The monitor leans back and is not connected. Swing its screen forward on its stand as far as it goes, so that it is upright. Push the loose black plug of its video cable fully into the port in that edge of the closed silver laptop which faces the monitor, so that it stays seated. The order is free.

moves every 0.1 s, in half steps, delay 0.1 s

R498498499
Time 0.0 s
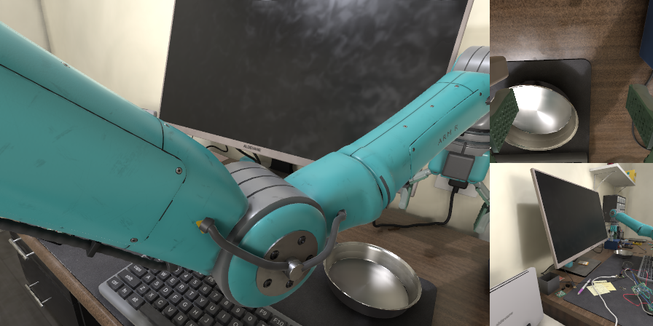C524 R587567352500600500580500441096

R495496497501498498500
R491496496502498493493
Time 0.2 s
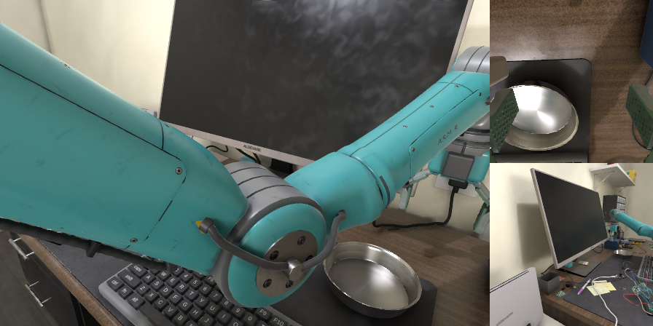C524 R587567352500600500581500441096

R482496497503494489500
R474496495506490484485
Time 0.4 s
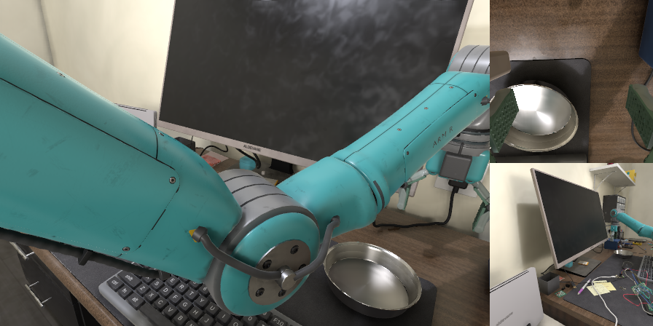C524 R586567352503600501581498442096

R462492496508486477500
R451492497507482473478
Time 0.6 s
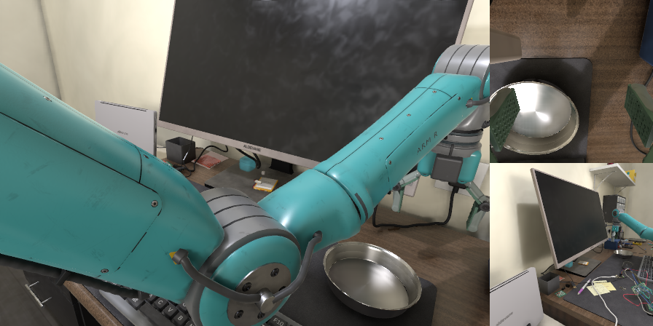C524 R581566351513599505584492447082

R440492502507478473500
R436492507505476474492
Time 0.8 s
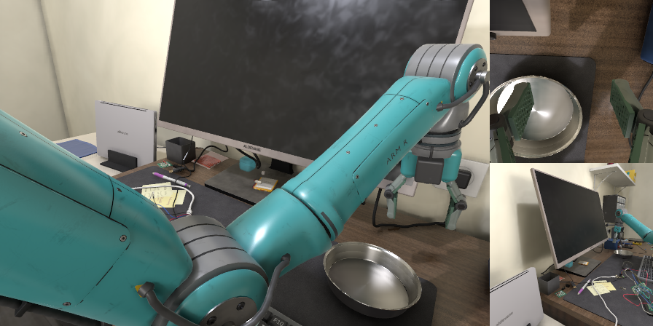C524 R577566351520598508586486451073

R429492515503474474500
R425492523502472477490
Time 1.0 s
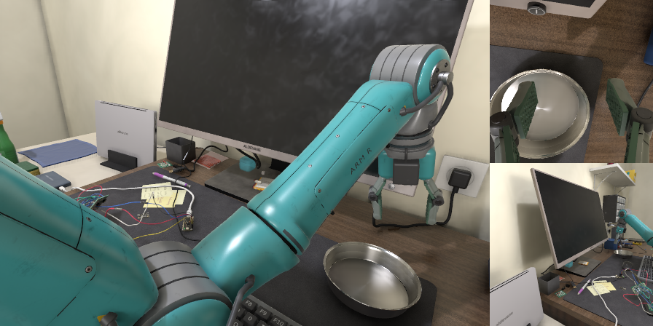C524 R570565352529595512589478459064

R421492530501472479500
R417492537501470479491
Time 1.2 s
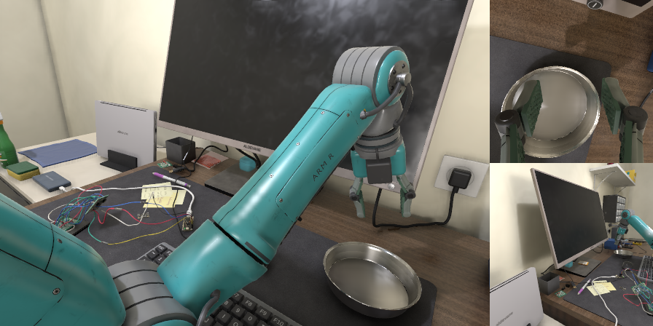C524 R561564355536592516590471469055

R414492542499468482500
R413492547499468482492
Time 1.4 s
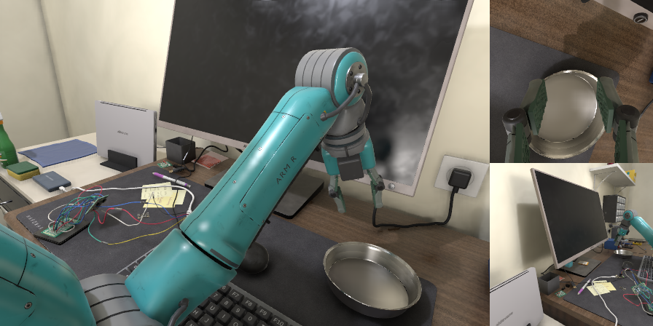C524 R552564360541589521591463479047

R414492550498468484500
R413492555498468484493
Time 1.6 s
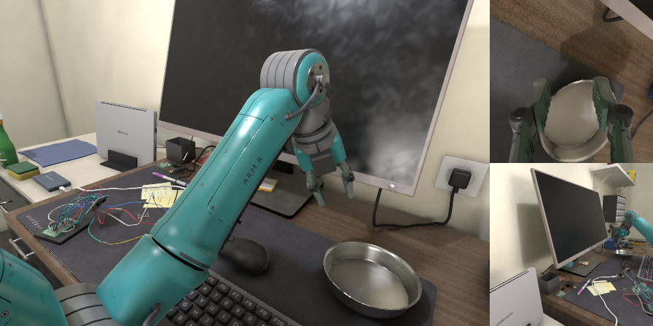C524 R543563365544586525590457491040

R411492562498466486500
R412492564496466486494
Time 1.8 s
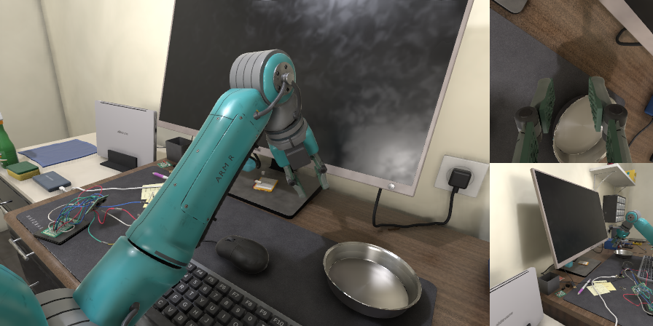C524 R533562371546584530587452502033

R412492565496468486500
R412494565497468488494
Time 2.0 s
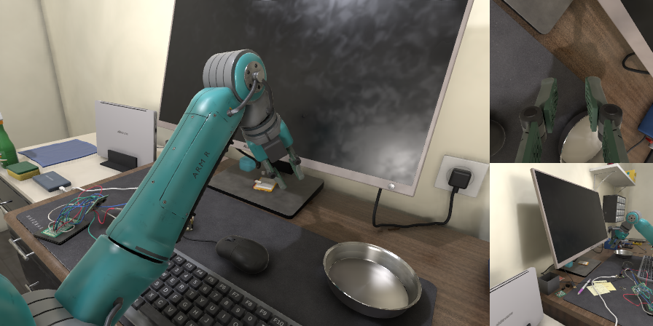C524 R524562379546582534584447514027

R413494567497468488500
R415492569497468488495
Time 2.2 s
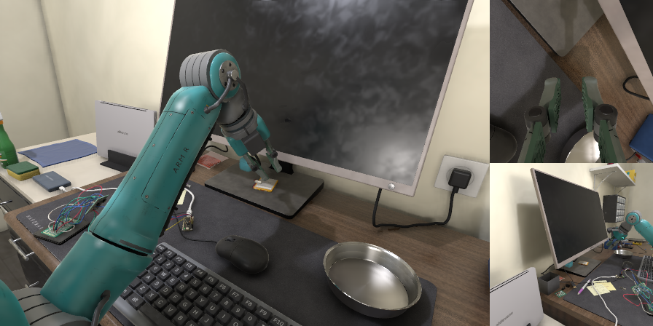C524 R514561386546580538579444525021

R416492571497470490500
R418492570497470490495
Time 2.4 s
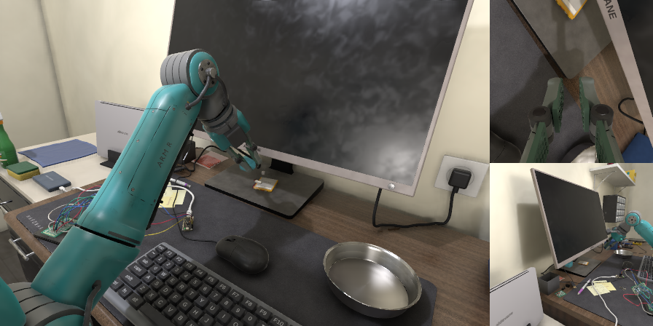C524 R505561394545579542573441534016

R418494572497472490500
R418494572497472490500
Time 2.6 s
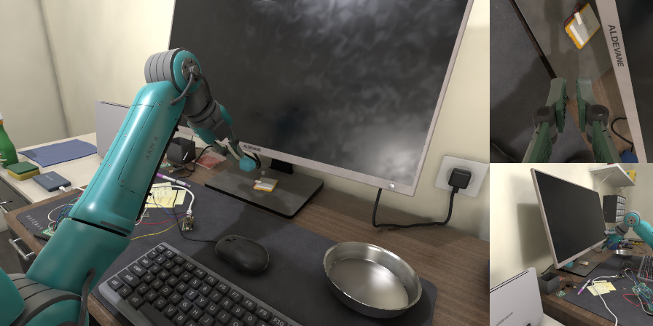C524 R494560404542578546565438545010

R418492572495472491500
R418494572495474491490
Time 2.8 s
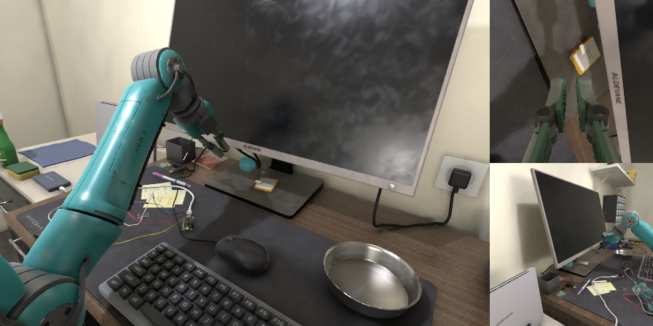C524 R487560410541577549559437550010

R425494568496478493500
R435494559496480493500
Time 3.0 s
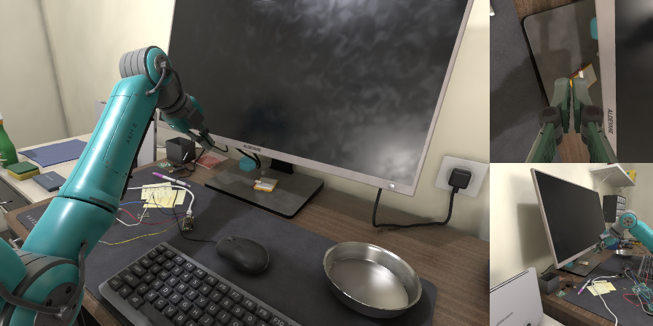C524 R478560418539577551552436557000

R452494544496484495500
R469496529499490498500
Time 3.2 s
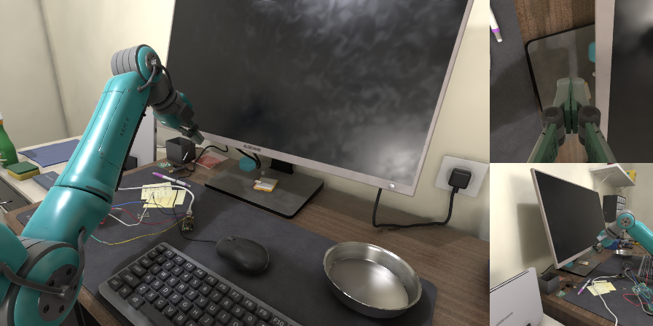C524 R472559424538577552546436561000

R483496515500494500500
R493496504
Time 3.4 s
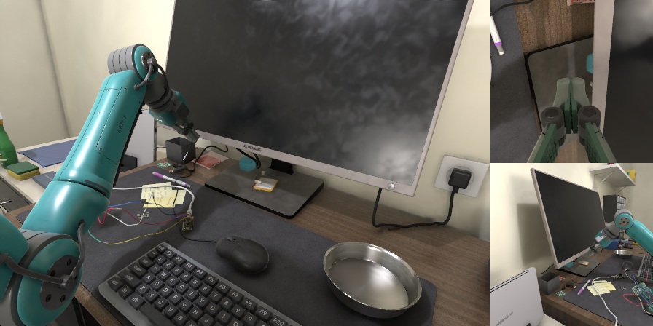C524 R469559427536577553544436563000

hold
hold
